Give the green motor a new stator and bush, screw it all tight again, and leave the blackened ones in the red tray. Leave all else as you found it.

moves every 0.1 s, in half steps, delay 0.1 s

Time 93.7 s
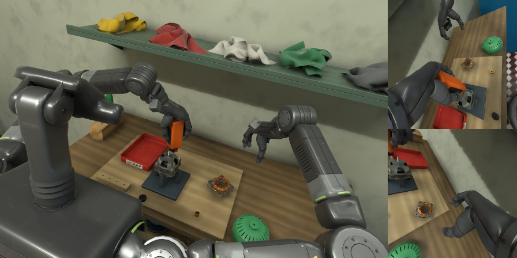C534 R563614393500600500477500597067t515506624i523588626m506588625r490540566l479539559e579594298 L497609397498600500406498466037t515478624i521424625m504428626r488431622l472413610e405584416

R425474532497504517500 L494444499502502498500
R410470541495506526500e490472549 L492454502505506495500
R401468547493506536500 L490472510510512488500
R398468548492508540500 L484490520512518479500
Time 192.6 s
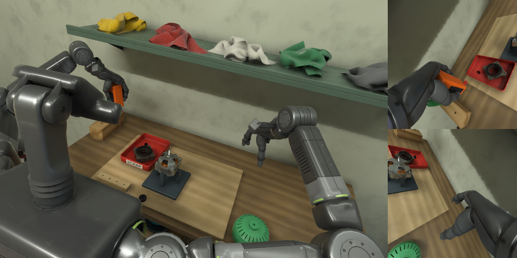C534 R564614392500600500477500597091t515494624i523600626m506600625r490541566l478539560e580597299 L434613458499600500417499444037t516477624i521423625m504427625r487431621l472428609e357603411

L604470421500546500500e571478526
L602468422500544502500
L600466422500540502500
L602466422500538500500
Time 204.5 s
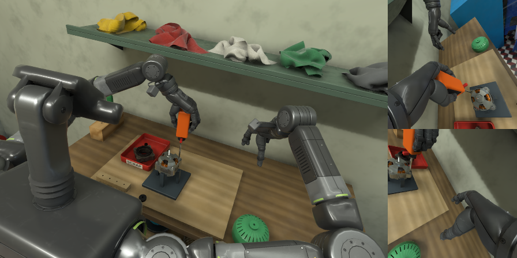C534 R563614393500600500477500597091t515494624i523600626m506600625r490541566l478539560e580597299 L503608411499600505401498512036t506477623i522425625m505426626r487427622l472428609e411594418

hold
L496502499
hold
Lt509462485r501506499
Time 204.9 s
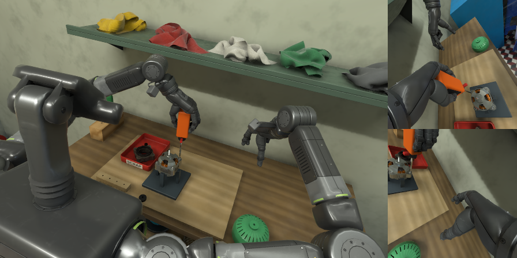C534 R563614393500600500477500597091t515494624i523600626m506600625r490541566l478539560e580597299 L503608411499600505401498512036t505476623i522425625m505426626r486427622l472428609e411594418

hold
hold
hold
hold
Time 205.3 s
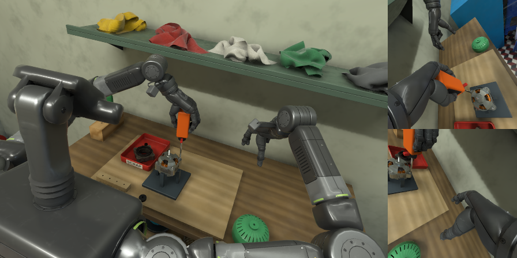C534 R563614393500600500477500597091t515494624i523600626m506600625r490541566l478539560e580597299 L503608411499600505401499512036t507476623i522425625m505426626r487427622l472428609e410594418

hold
hold
hold
hold
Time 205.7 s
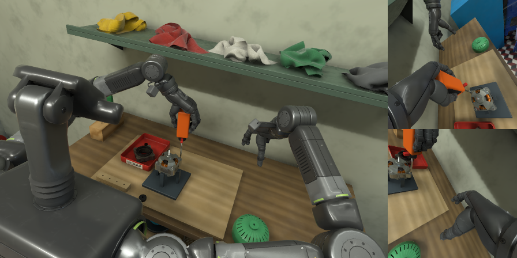C534 R563614393500600500477500597091t515494624i523600626m506600625r490541566l478539560e580597299 L503608411499600505401499512036t507477623i522425625m505426626r487427622l472428609e410594418

hold
hold
hold
hold
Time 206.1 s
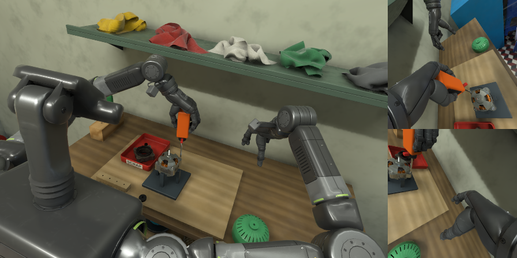C534 R563614393500600500477500597091t515494624i523600626m506600625r490541566l478539560e580597299 L503608411499600505401499512036t507477623i522425625m505426626r487427622l472428609e410594418

hold
L498488498
L498478498
L494480493
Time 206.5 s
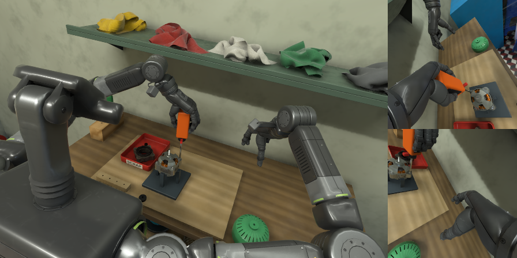C534 R563614393500600500477500597091t515494624i523600626m506600625r490541566l478539560e580597299 L503608411499600504401498512036t507477623i522425625m505426626r487427622l472428609e410594418

L494490489
L494500491
L497504495
L498508498
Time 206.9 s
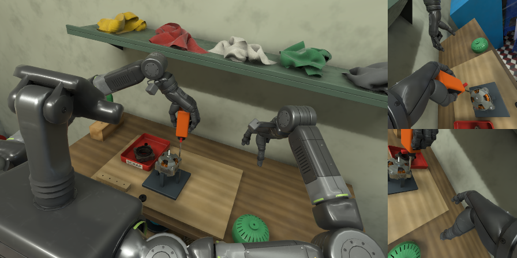C534 R563614393500600500477500597091t515494624i523600626m506600625r490541566l478539560e580597299 L503607410499600505401498512036t507477623i522425625m505426626r487427622l472428609e411593418

L496506499
L496502499
hold
hold
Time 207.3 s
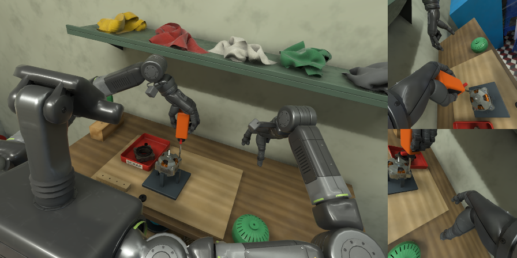C534 R563614393500600500477500597091t515494624i523600626m506600625r490541566l478539560e580597299 L503608410499600505401498512036t507477623i522425625m505426626r487427622l472428609e410594418

L498490498
L498480498
L498472498
L495472497
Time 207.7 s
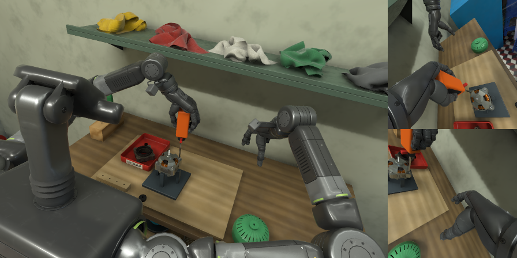C534 R563614393500600500477500597091t515494624i523600626m506600625r490541566l478539560e580597299 L503606410499600505401498512036t507477623i522425625m505426626r487427622l472428609e411594418

L495480497
hold
hold
hold
L499484504498500498500
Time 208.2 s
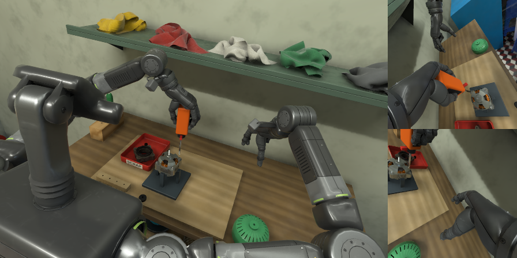C534 R563614393500600500477500597091t515494624i523600626m506600625r490541566l478539560e580597299 L502604410498600504401498512036t507477623i522425625m505426626r487427622l472428609e411592417

L500476508
L500482508498500498500
L499500504
L498520502
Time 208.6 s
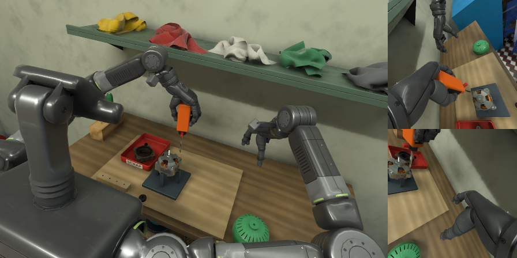C534 R563614393500600500477500597091t515494624i523600626m506600625r490541566l478539560e580597299 L503601411499600503401499512036t507477623i522425625m505426626r487427622l472428609e412591417

L496530501
L496522501
L498506498
hold
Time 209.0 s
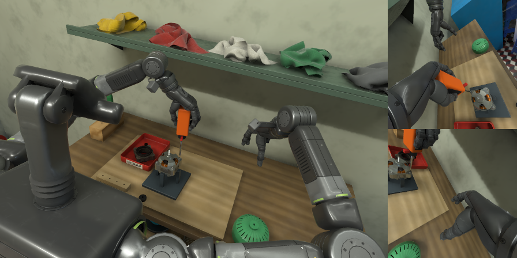C534 R563614393500600500477500597091t515494624i523600626m506600625r490541566l478539560e580597299 L503606412499600503401499512036t507477623i522425625m505426626r487427622l472428609e411594418

hold
hold
hold
L496504499
L496510499e492504502
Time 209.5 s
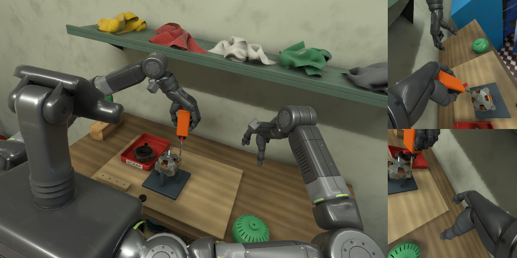C534 R563614393500600500477500597091t515494624i523600626m506600625r490541566l478539560e580597299 L503606411499600503401499512036t507477623i522425625m505426626r487427622l472428609e411594418

L496508499
L496500499
hold
hold
L496502499
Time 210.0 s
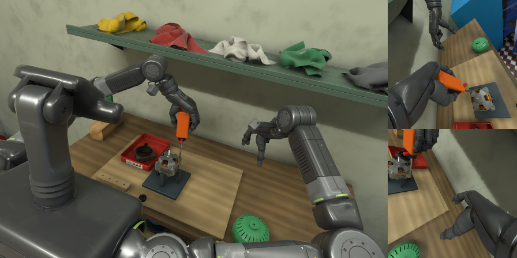C534 R563614393500600500477500597091t515494624i523600626m506600625r490541566l478539560e580597299 L503609411499600503401499512036t507477623i522425625m505426626r487427622l472428609e410595418

L496510499
L496514499
L498520500
L498520500
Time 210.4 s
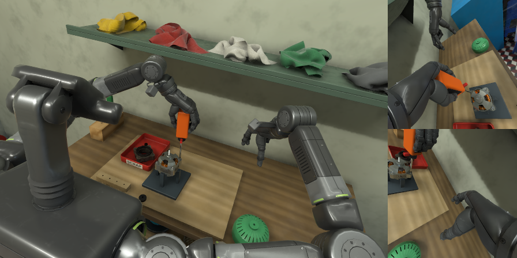C534 R563614392500600500477500597091t515494624i523600626m506600625r490541566l478539560e580597299 L503609411500600503401500512036t507477623i522425625m505426626r487427622l472428609e410595418

hold
Lt512461484i498518495m499516495
hold
hold
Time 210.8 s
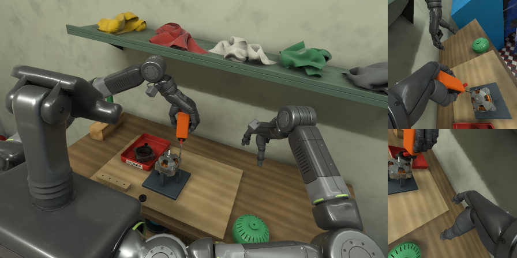C534 R563614392500600500477500597091t515494624i523600626m506600625r490541566l478539560e580597299 L503609411500600503401500512036t508477623i521425625m504426626r487428621l472428609e410596418

hold
Lr501505499
hold
L498518500
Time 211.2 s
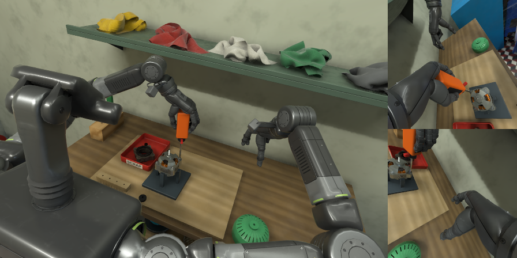C534 R563614392500600500477500597091t515494624i523600626m506600625r490541566l478539560e580597299 L503609411500600503401500512036t511477624i521424625m503427625r487430621l472428609e410596418

hold
hold
hold
hold
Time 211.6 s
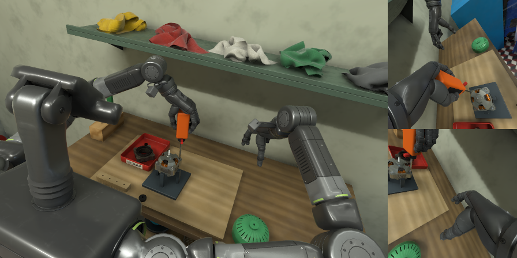C534 R563614392500600500477500597091t515494624i523600626m506600625r490541566l478539560e580597299 L503609411500600503401499512036t512477624i521424625m503427625r487430621l472428609e410596418

hold
hold
hold
hold
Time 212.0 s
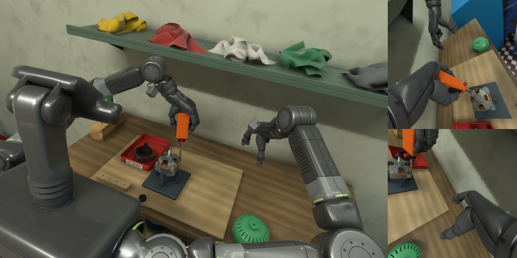C534 R563614392500600500477500597091t515494624i523600626m506600625r490541566l478539560e580597299 L503609411500600503401499512036t512477624i521424625m503427625r487430621l472428609e410596418

hold
Lt504460484i500520496m501514496
hold
Lt499460483m501512496r500502500
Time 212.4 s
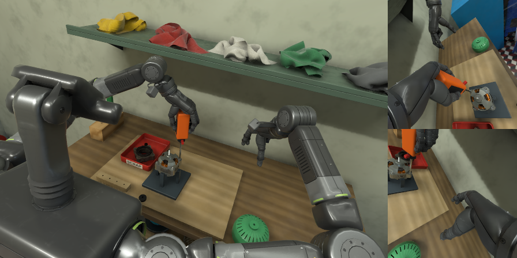C534 R563614393500600500477500597091t515494624i523600626m506600625r490541566l478539560e580597299 L503610412499600503401499511037t517478624i520423625m503429625r488433621l472428609e410596418

Lt497460483i501522495r500500501
Lt494460484
Lm502511497r500498500
Lt492460483r500497500
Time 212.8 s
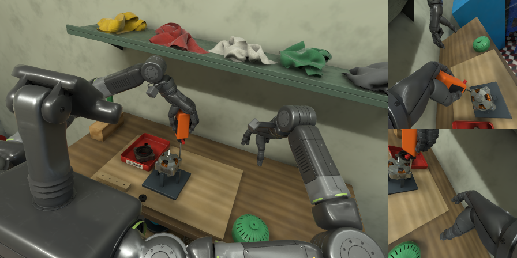C534 R563614393500600500477500597091t515494624i523600626m506600625r490541566l478539560e580597299 L502610412500600503400499509036t520477624i519422625m503429625r488433621l472428609e410596418

hold
Lt491460483r500503499
L501514494498498500500
L501512496498482500500t489460483r500504499
